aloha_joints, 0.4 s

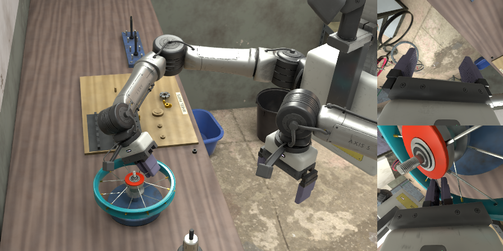R joints 96 46 -102 80 -47 82 4, 562 -243 935, -28 54 -79, 31 -73 -61, 8. L joints 122 32 -98 94 118 -97 62, 500 136 1140, 0 0 -100, 0 -100 0, 94. Torso joints 223. Base. Camera 1157 561 1830, -54 -60 -60, -77 64 5
[2.137, 0.557, -1.712, 1.641, 2.059, -1.700, 1.082, 1.00, 1.680, 0.809, -1.778, 1.388, -0.812, 1.424, 0.061, 0.09, 0.223, 0.000, 0.000, 0.000]

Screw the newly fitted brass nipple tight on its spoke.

[2.137, 0.558, -1.712, 1.641, 2.059, -1.701, 1.081, 1.00, 1.892, 0.683, -1.995, 1.564, -1.235, 1.441, 0.556, 0.10, 0.223, 0.000, 0.000, 0.000]
